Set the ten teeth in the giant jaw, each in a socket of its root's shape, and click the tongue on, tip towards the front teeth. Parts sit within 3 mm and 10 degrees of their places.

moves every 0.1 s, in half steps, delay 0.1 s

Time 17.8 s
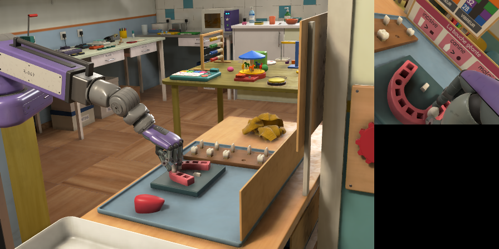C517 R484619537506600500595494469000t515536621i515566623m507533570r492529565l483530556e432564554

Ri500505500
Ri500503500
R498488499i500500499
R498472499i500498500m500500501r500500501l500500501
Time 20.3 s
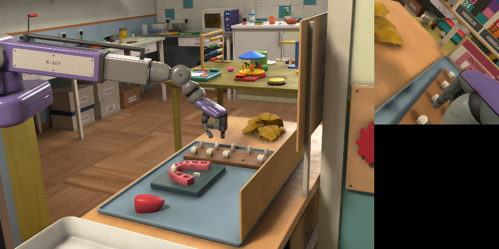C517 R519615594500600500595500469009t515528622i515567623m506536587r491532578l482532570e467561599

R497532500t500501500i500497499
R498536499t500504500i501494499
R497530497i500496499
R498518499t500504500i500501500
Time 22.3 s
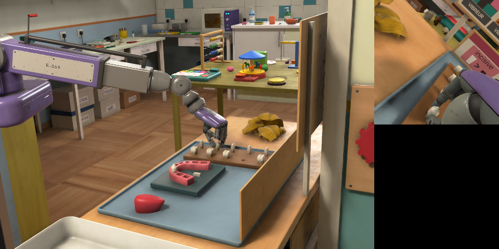C517 R519623594500600500595500469000t515539621i516565622m507533579r492529570l483531561e467567599

R492434488t502512495m500499496r500499496
R481422472t502513495i501487497m500499496r500500496l500500498
R465434445m500499496r500500496
R451458421
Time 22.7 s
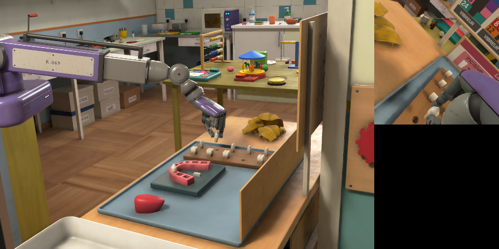C517 R516610590500600500595500469000t515539621i516565623m507532574r492529566l483531557e463555595

R442478409t502514495m500500497r500500497
R439492407
R437496403
R441500405
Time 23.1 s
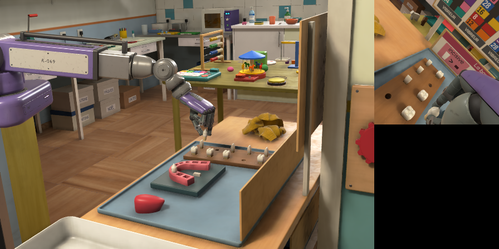C517 R505606572500600500595500469000t515539621i515564622m507532571r492529564l483531556e451553579

R444510410
R454522427
R471534456
R490534484
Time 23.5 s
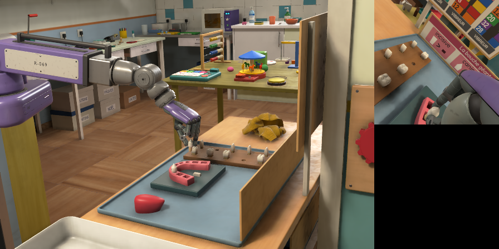C517 R494609555500600500595500469000t515539622i515564622m507532571r492529564l483531556e443556568

R498522499
hold
R499500502
hold
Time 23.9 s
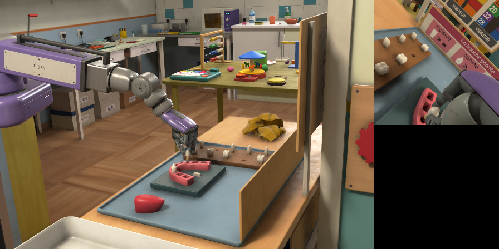C517 R494614554500600500595500469000t515539622i515564622m507532571r492529564l483531556e443559568

hold
R497500500500500497500
R496506502499500492500
R494508501499500489500
R497508500
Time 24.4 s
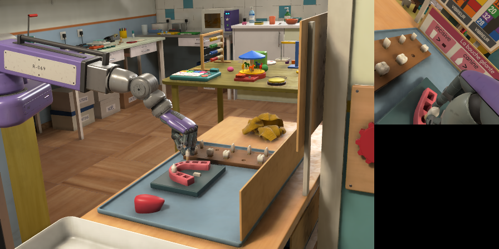C517 R494615555503600500595497469000t515539622i515564622m507532571r492529564l483531556e441561568

R498506499
R500508500
R498508499
R500508500
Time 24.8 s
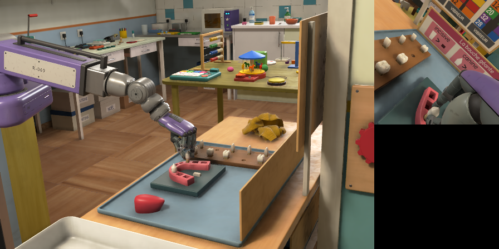C517 R493616555505600499595495469000t515539622i515564622m507532571r492529564l483531556e440562568

R500508500
R500508500
R498506499
hold
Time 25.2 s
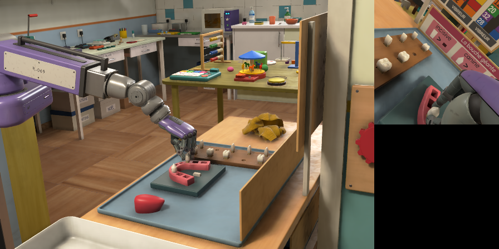C517 R493618555505600499595495469000t515539622i515564622m507532571r492529564l483531556e440564568

hold
R500498500
hold
Rt501511496i502491498
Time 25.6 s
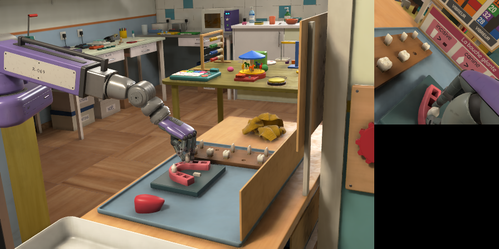C517 R493618555505600499595495469000t515539622i515564622m507532571r492529564l483531556e440564568

R500500500t500504499i500497500r500500499
R500502500t500499500i500501500r500500501
Rr499500500
Rt500499500i500501500r500500499
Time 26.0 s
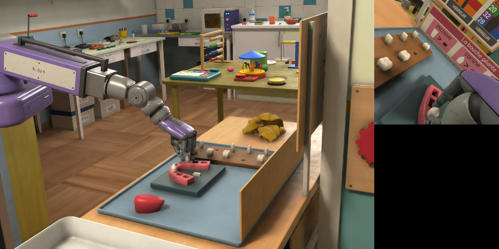C517 R493619555505600499595495469000t515538622i515565623m507532571r492529565l483531556e440564568

Ri500501500r500500499
Rt501497500i500503500
Rt501490499i500507500m500500503r500500503l500500503
Rt500485499i499507500m500501507r499501506l500500505
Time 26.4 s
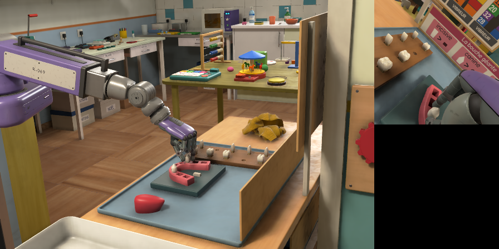C517 R493619555505600499595495469001t516534622i516568623m507532571r492528566l483531557e440564568

Rt500485500m500500509l499501510
R498492499t500494501i500501500m499503510l500500506
R498476499t500500501r500501503l500500503
R505460509500502500500i500498500m500502504r500501503l500500505
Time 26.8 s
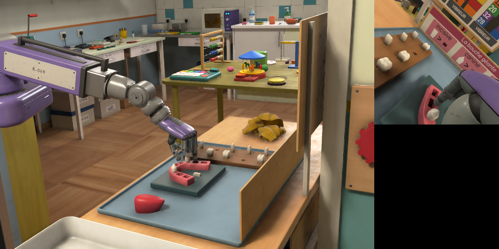C517 R494617555505600499595495469016t515522622i515573623m506534582r491530572l482531564e440563568

R522454533500508503500i500498500m500501503r500501503
R543460558500512503500t500502500i500497500m500501503r500501503
R556480577502514504500m500501503r500501503l500501502
R563496587502514504500m500501502l500501502
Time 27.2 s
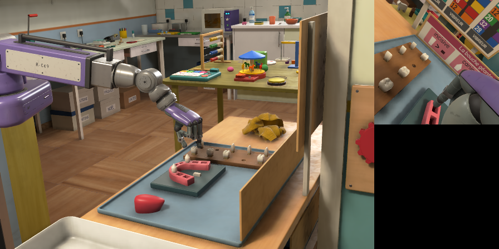C517 R501610565503600500592497462013t516525622i515570623m506535586r492531577l482531569e448556578

R560508585501514506500
R552514573500512503500l500501502
R533522548502510501500
R517524527
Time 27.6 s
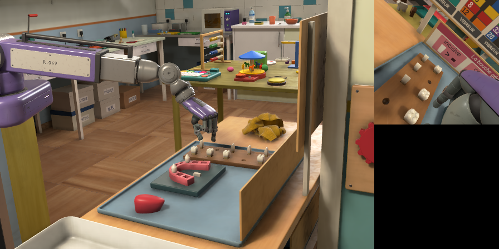C517 R512613580500600500589500454012t516525622i515569623m506536586r491532578l482532570e461558592

R504514508500502500500
hold
R498498499
hold
R498500499
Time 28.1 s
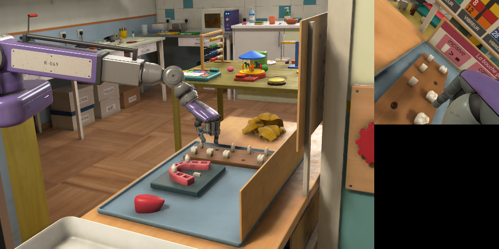C517 R513615581500600499588500453012t516525622i515569623m506536586r491532578l481532571e462560593

R498514499
R500530497500502500500t500502500i500497500
R500538497t499505500i500493499
R498534499t499508500
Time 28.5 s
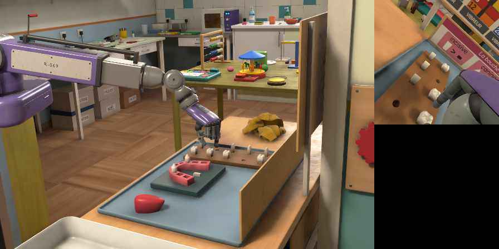C517 R513620581500600500588500452009t515527622i515567623m506536586r491532578l481532571e462565593

R498522499t499505500
R498512499t500505500i500499500
R498506499t501502499i500502500
R498504499t501508497i500496499m500499498r500499497l501500498
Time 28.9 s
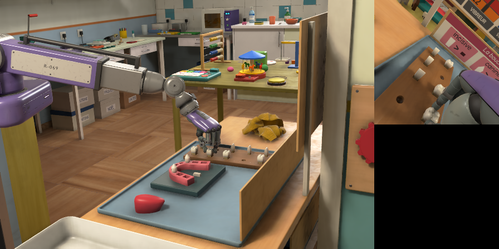C517 R513623581500600499588500452003t515531622i515564622m506536586r491532578l481532571e462567593

Rt502513495i502489497m500498496r500499496l502499496
Rt502514495i502487497m500498496r500499496
Rm500498496r500499496l502499496
R498494499500498500500m500498496r500499496l502500496
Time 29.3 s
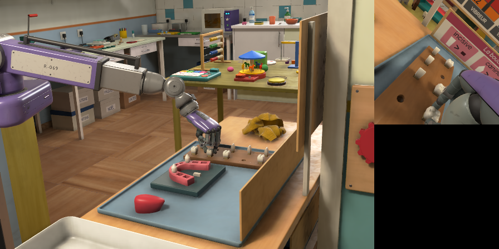C517 R512623581500600499588500452001t515533621i516563622m506534583r492531575l483531567e462567593

R498478499500496500500m500499496r500499496l501499496
R498458496500488500500m500499496r500499496l501499496
R496442492500476500500t501512496m500499496r500499496l501499496
R492436481500466500500m500499496r500499496
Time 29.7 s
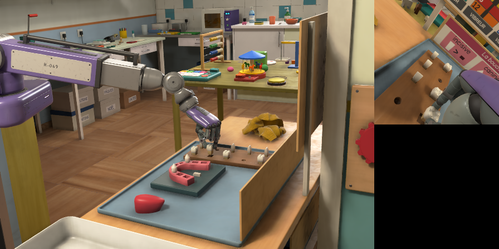C517 R512616580500600499592500460000t515533621i516563622m507533578r492529570l484530561e461561591

R488440467501462498500m500499496r500499496
R484454453503462500500m500499496r500499496l500501499
R478472441500460500500
R475486436500460500500m500500497r500500496l500501499
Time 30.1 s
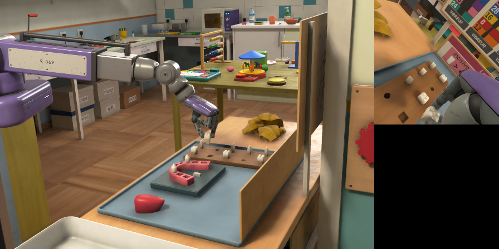C517 R510607574500600500598500483000t515533621i516563622m507532574r492528567l484530558e458555582

R475494433500460500500
R475496433500462500500
R475498433500460500500t502512496m500501498r500501498
R475498433500460500500
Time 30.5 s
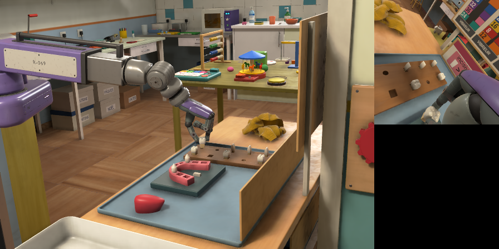C517 R505606560500600500599500510000t515533621i516563622m507532572r492528565l483531557e454553564

R476498434500462500500
R476498434500462500500
R475498433499460502500
R475498433499460502500
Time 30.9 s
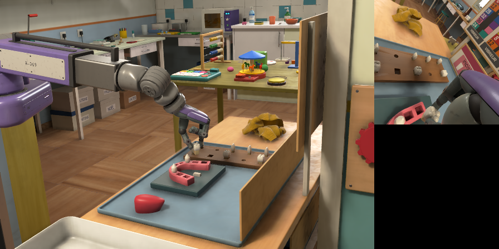C517 R499606545500600500591500541000t515533621i516563622m507533570r492529565l483531557e453553542

R476498434500462500500
R478502435500462500500
R478512438500462500500
R480524448500466503500
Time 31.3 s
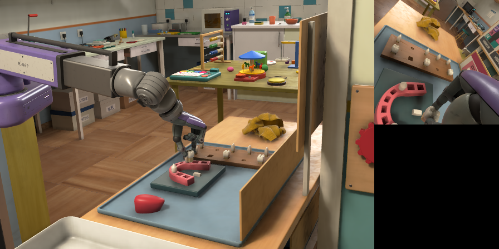C517 R495607531501600500576499565000t515533621i516563622m507533570r492529565l483531557e455554525

R487534471500480503500
R495534491500490500500
R499520502
hold
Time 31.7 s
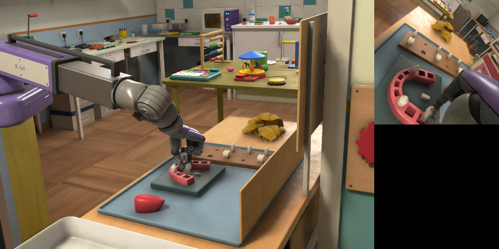C517 R493613528500600500569500572000t515533621i516563622m507533570r492529565l483531557e456559520

R499498502
hold
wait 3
R498502499
R497506500
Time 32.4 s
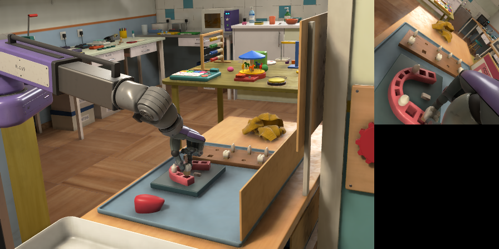C517 R493614528500600500569500572000t515533621i516563622m507533570r492529565l483531557e456560520

R499508502
R499506502
R500506500
R498506499
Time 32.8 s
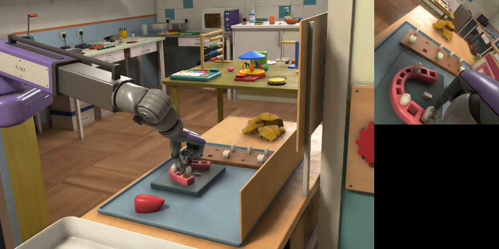C517 R493615528500600500569500572000t515533621i516563622m507533570r492529565l483531557e456561520

R499508502
R499508502
R499508502
R500506500
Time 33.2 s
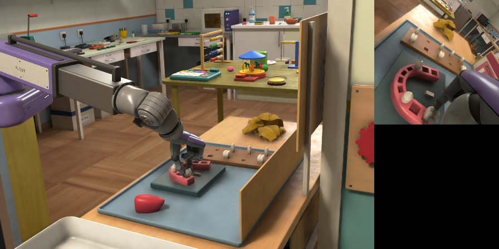C517 R493617528500600500569500572000t515533621i516563622m507533570r492529565l483531557e456563520

hold
hold
hold
R499500502t501507498i501492498
R499502502t500501500i500499500r500500499
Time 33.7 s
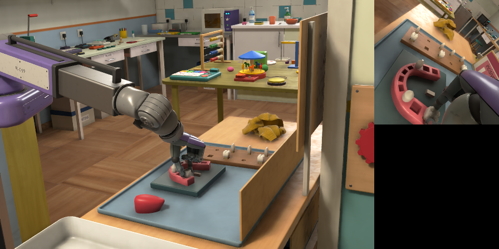C517 R493618528500600500569500572000t515533621i516563622m507533570r492529565l483531557e457563520

Rt500499500i500501500r500500501
Rr499500500
Ri500501500r500500499
Rt500499500i500502500r500500499
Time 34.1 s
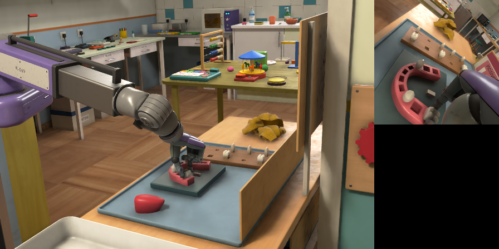C517 R493618528500600500569500572003t515531622i516564622m507533570r492529565l483531557e456564520

Rt500496499i500505500
Rt500491500i499508501m500501505r500500503l500499504
Rm500501510r499499506l499500509
R498490499m500500510r499502509l499500506
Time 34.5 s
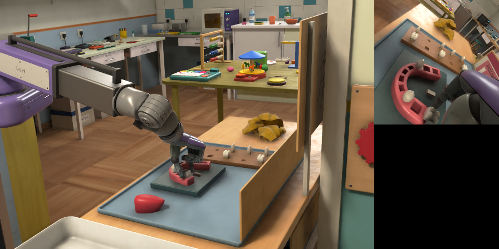C517 R493618528500600500569500572011t515525621i515571623m507533572r493529567l483530559e456564520

R498474499m500502509r499502507l500501504
R502462507500508500500m500503505r499502505l500501502
R512458520500522500500m499503505r500501504l500502506
R521464535500532500500t500501500i500496500m499502504r500501503l500502506
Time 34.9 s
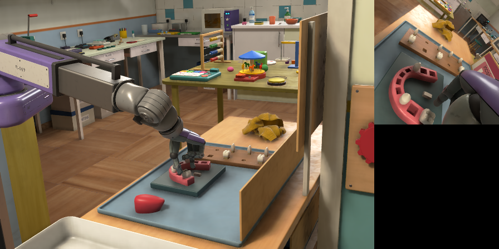C517 R494614528500600500571500571017t515522622i515573623m507535582r491530575l482531564e456560520

R527476546500536500500t500504500i500497500m500501502l500501505
R532490549500538500500m500500502
R534498551500538500500
R532500552500538500500
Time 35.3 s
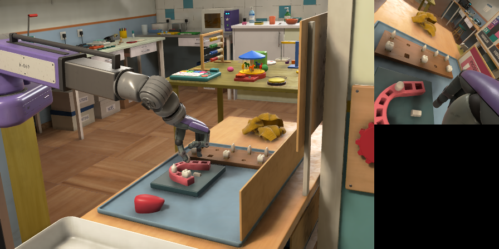C517 R500609538500600500587500548013t515525622i515570623m506536586r491531579l482532570e457556535

R532500552498536499500
R532500552500536497500
R534500551500538497500
R534500551500538500500
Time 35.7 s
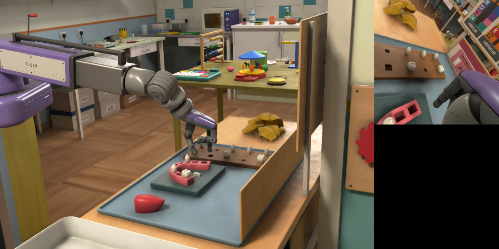C517 R507610548500600500597500524012t515525622i515570623m506536587r491531579l482532570e459556550

R532500552500536500500
R532500552501536498500
R532500552500536497500
R534500551498538499500
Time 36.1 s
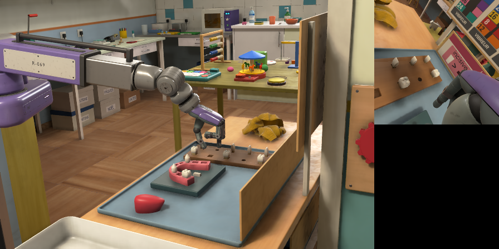C517 R514610559500600500600500498012t515525622i515570623m506536587r491531579l482532570e463556565

R534500551500538500500
R532502549500536500500
R532506549500538500500
R527514543501534498500
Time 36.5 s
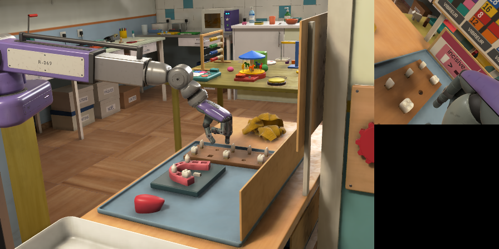C517 R521611569499600500596500472012t515525622i515570623m506536587r491531579l482532570e470557580

R519522531501528498500
R510520516500518500500
R503510505
R499502502500502500500
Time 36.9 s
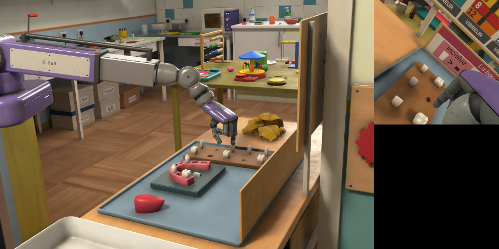C517 R525615574500600500590500455012t515525622i515570623m506536587r491531579l482532570e474560587

R497498500
hold
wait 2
R497498497
hold
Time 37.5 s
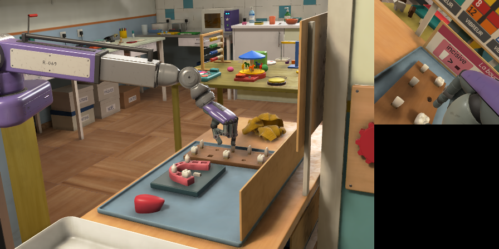C517 R525615575500600500589500455012t515525622i515570623m506536587r491531579l482532570e474560587

hold
hold
R498516499
R498534499i500496499
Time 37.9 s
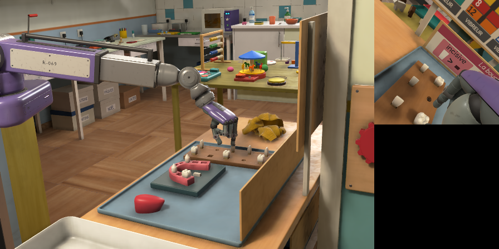C517 R525615574500600500589500455012t515525622i515570623m506536587r491531579l482532570e474560587

R498538499t500504500i501493499
R498530499t500507500
R498520499t500510500i500496500
R498510499t500504500i500496499
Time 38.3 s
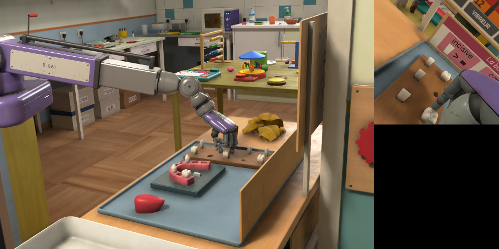C517 R525623574500600500589500455005t515530622i516563622m506536587r491531579l482532570e474567586

Rt501500500i500504501
Rt501505498i501497499m500499498r500499497l501500499
Rt502511496i502491498m500498496r500499496l501499496
Rt501513495i501488497m500498496l502499496
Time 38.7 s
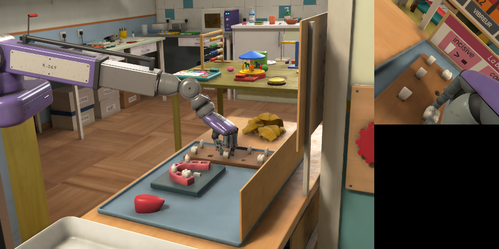C517 R525623574500600500589500455003t515532621i516564622m506536586r492531578l482532570e474568586

Rm500498496r500499496l502499496
R498488499t501512496m500498496r500499496l502499496
R498472499500496500500m501498496r500499496l501499496
R497454497500488500500m501499496r500499496l501499496
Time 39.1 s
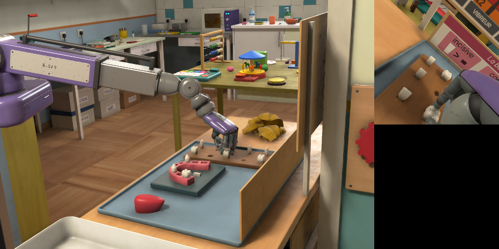C517 R525621574500600500590500456000t515534621i516564622m506533581r492530573l484530563e474566586

R492440494500474500500i502489498m500499496r500499496l500500497
R485438483501466498500m500499496r500499496l500500497
R476442470501462498500i502487497m500499496r500499496
R465456461500462500500t502512496i502486497m500499496r500499496l500500498
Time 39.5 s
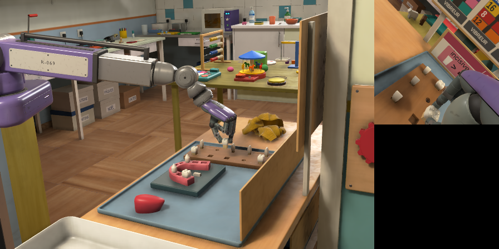C517 R523610571500600500597500476000t515534621i516564623m507532576r492529569l483530559e470556579

R458474453500460500500t502513496i502485497m500500496r500500496l500501498
R453488446500460500500
R455494445500462500500
R453496446500462500500t502516494i501488497m500501498r500500497
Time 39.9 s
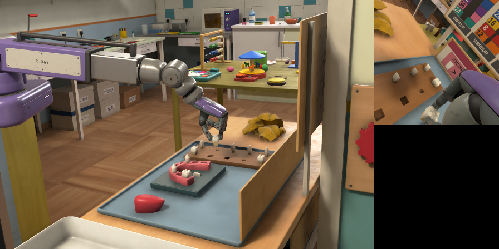C517 R514606561500600500600500503000t515532622i516562622m507532572r492529566l483531557e462553564

R453498446500462500500
R452498445500462500500
R453498446500462500500
R453498446500462500500
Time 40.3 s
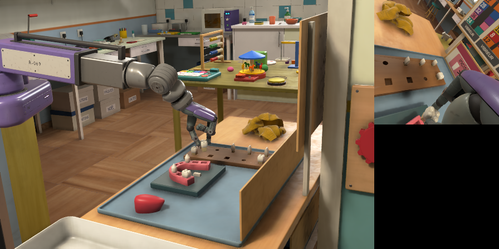C517 R504606551501600500595499530000t515532622i516562622m507533570r492528564l483531557e456553549

R453498446499460502500
R455498448500462503500
R453498446502462501500
R455506448500462500500
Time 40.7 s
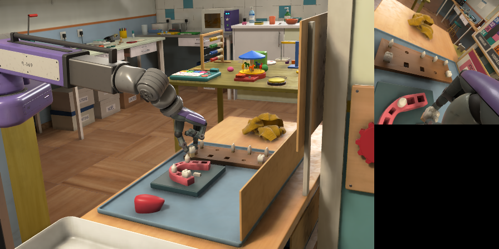C517 R495606540501600500584499555000t515532622i516562622m507533570r492528564l483531557e452553534

R457516452499462502500
R468526463499470502500
R484534482500482503500
R495530496
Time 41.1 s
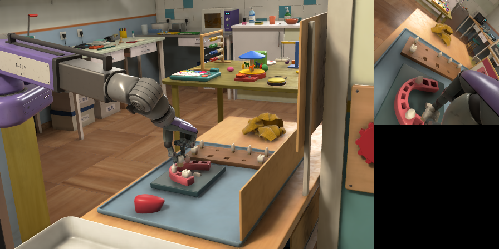C517 R488611532500600500570500571000t515532622i516562622m507533570r492528564l483531557e451557524

R500516500
hold
hold
R499498502
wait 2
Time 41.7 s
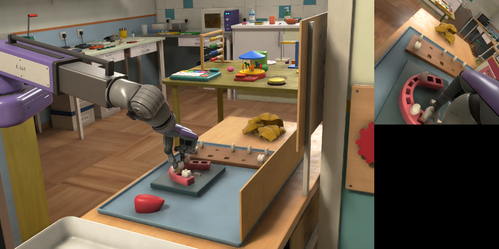C517 R488613532499600500570500572000t515532622i516562622m507533570r492528564l483531557e452559524

hold
R499500502
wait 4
R500502500
R500506500
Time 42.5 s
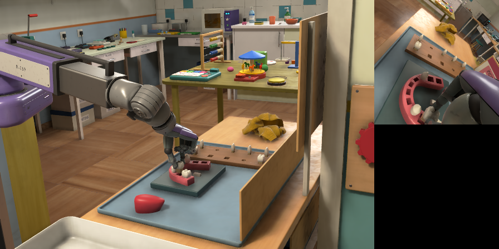C517 R489613532499600500570500572000t515532622i516562622m507533570r492528564l483531557e452560524

R499508502
R499508502
R499506502
R498506499
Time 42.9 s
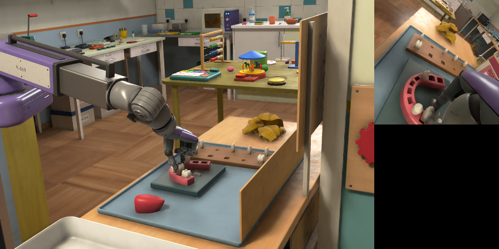C517 R489615533499600500570500572000t515532622i516562622m507533570r492528564l483531557e452561524

R498508499
R500508500
R499506502
R499504502
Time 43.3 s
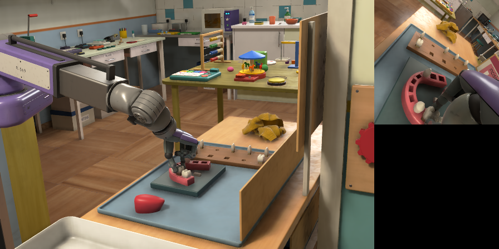C517 R489617532499600500570500572000t515532622i516562622m507533570r492528564l483531557e452562524

hold
R500500500
hold
hold
